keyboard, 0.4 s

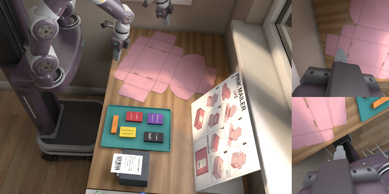R -107 858 871, -19 98 -11, -35 -17 -92, 0. L 141 860 1140, 26 96 8, -35 17 -92, 0. Base. Camera 1766, 3 80 60, 100 -4 0

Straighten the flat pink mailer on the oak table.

R> a3 r1 s2 L> a3 r2 s2 B 11 6 -1.2
